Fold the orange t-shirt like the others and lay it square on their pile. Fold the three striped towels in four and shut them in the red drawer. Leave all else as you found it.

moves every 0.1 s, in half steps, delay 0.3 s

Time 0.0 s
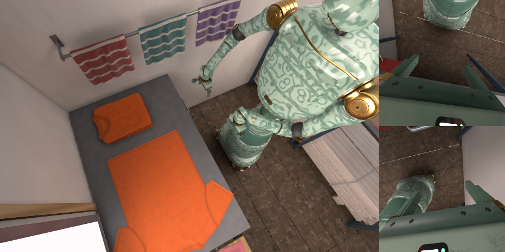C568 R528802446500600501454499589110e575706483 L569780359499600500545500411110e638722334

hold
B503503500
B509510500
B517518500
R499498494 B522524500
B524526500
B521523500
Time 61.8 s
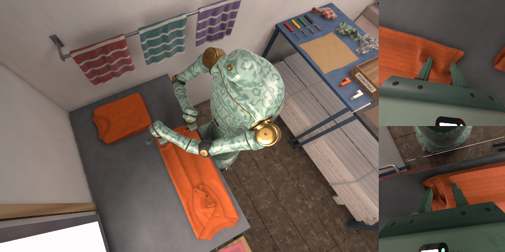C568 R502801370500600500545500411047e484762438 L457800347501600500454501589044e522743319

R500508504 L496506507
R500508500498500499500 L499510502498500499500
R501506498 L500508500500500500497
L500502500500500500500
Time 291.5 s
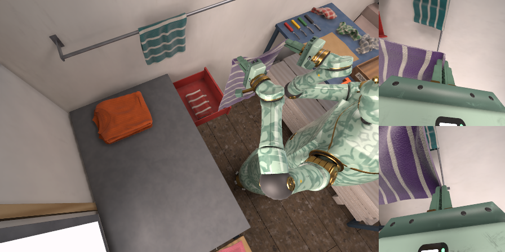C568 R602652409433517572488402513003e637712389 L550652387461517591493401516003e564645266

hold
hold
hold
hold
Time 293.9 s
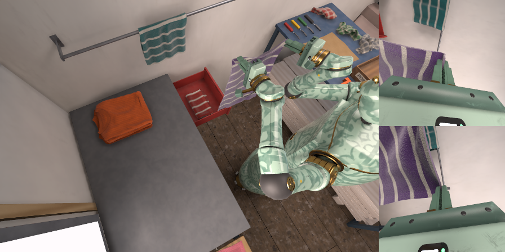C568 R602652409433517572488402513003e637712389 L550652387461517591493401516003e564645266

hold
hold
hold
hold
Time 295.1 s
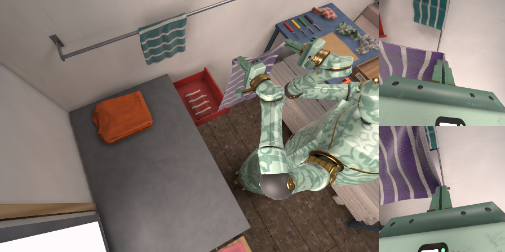C568 R602652409433517572488402513003e637712389 L550652387461517591493401516003e564645266

hold
hold
R499504501500488500500 L500504508500504500500
R496508501500476500500 L496508517500508500500
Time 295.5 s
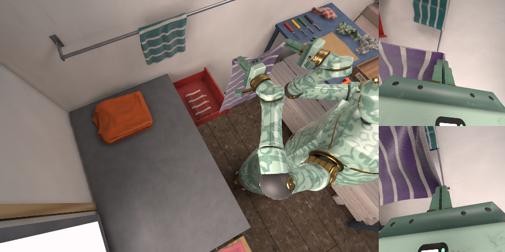C568 R602652409433517572488402513003e637712389 L550652387461517591493401516003e564645266

R497510503499472499500 L496510522499510499500
R497512503499472499500 L496512522499510499500
R496510501500472500500e512514522 L496510520500510500500
R496510501500472500500e517512536 L496510520500510500500
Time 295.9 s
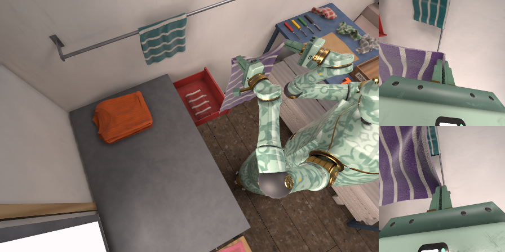C568 R601653410423518562486402511003e638714390 L550653390466518592493402516003e563646267

R496512501499472499500e519512539 L496510522499510501500
R497512500499472499500e522512542 L496510522499510501500
R497510500500472500500e526510549 L496510520499510499500
R497508500501472499500e527510551 L496510517499510499500
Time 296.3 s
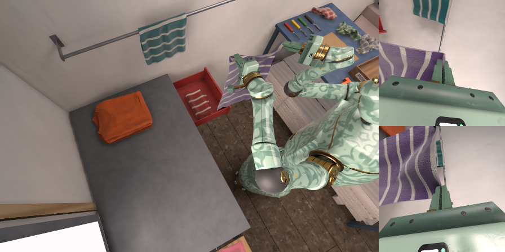C568 R600656410412518544484402508003e641717396 L548656395473518594495402517003e562647271

R500506500500482500500e520506531 L498506513
R501500499500494500500
R500498497
L502498496
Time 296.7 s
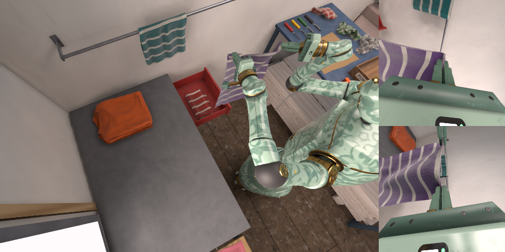C568 R599658410406519528482402505003e647719405 L547658399479519596496402518003e562647274

hold
R503504497497504497500e499496501 L503504500497502500500
R508514488495516491500e494490500 L506514500492504500500
R508514476493522490500e508472536 L508520500487504498500e518474508
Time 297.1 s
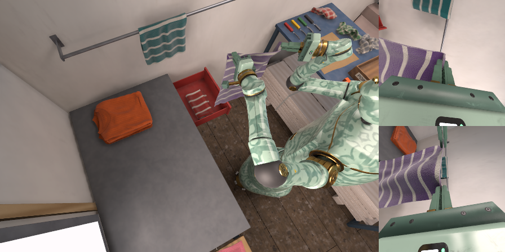C568 R599658410406519528482402505003e647719405 L547658399479519596496402518003e562647274

R507514472493524490500e547430608 L508522500485504498500e519472509
R508518479493524490500e578382642 L507522502485504498500
R511526485491524487500e585350623 L508522503486506499500
R511526482489524485500e573332577 L508522500487506498500e502496509
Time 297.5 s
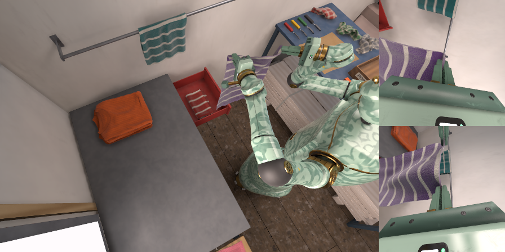C568 R600661405412525540478403512003e650712415 L548662399482527595495404526003e565642275

R511524479489526485500e558332534 L507522496486506497500
R512524478489528485500e544342501 L509522498486506497500e489514502
R514524479488528487500e529358476 L508524500485506498500e485520508
R514522479488528487500e520376460 L510524502486506499500e485520511
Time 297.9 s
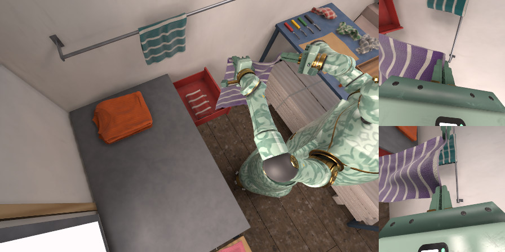C568 R602667401426536556473407524003e665678433 L550667399486537592495407537003e565641277

R512520478489526488500e512394448 L508524500487504498500
R512520475491526487500e508406441 L507524499486504497500
R512520475491526487500e503422438 L507522499485506498500
R511516479491524490500e497446446 L507520499487506498500
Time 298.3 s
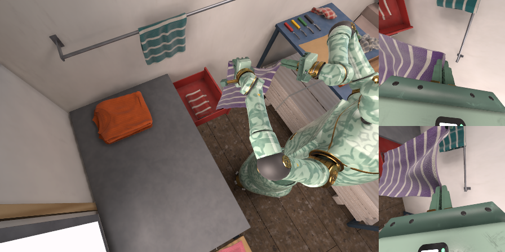C568 R604671398440545566471411535003e670651425 L551672400490545588495411545003e563644279

R508508488495514494500
hold
hold
hold
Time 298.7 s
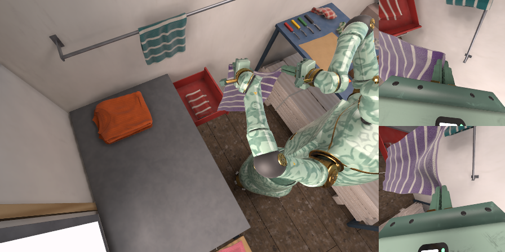C568 R606674393455553572471415545003e670639414 L552676400494553585496415553003e562646281

hold
hold
hold
B503500503
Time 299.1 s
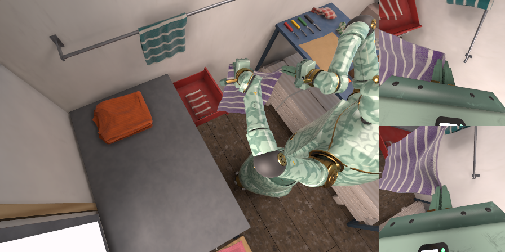C568 R606674393455553572471415545003e670639414 L552676400493553585496415553003e562646281

B506501507
B508502511
L497502500 B510502515
B513502518
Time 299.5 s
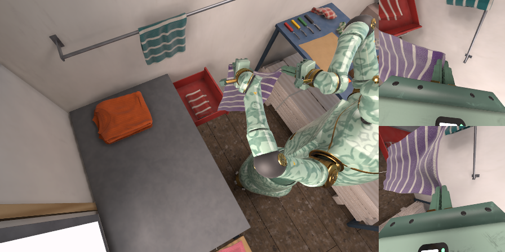C568 R605674393454553571471415544003e668639415 L551675399493553585495415552003e561646281

B516502521
B518503524
B520504527
B522504529
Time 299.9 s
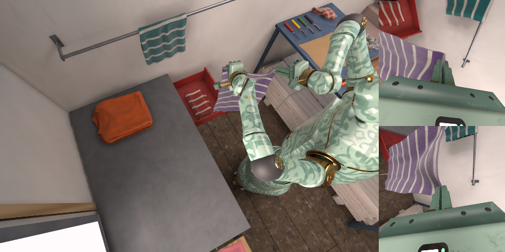C568 R596674392450553569469415543003e658639417 L542676395488553584493415552003e558646278

B523504531
B525505534
B526505535
B527505536
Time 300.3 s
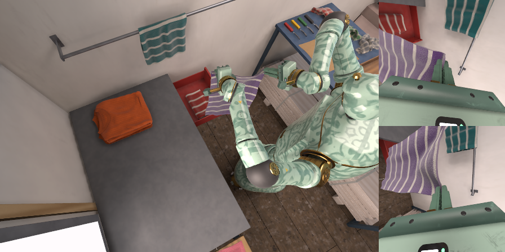C568 R581674390444553564465415540003e641639420 L527676388481553583488415551003e554646272

B528505537
B528506538
B528506538
B528505538
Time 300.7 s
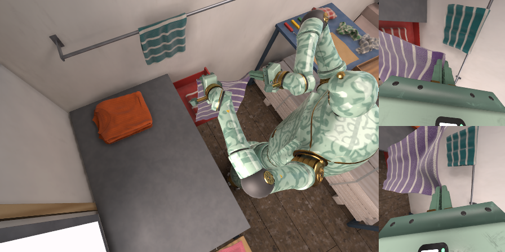C568 R564674385438553558461415536003e620639421 L510676377472553580483415550003e549646265

B527505537
B526505536
B526505534
B525505533
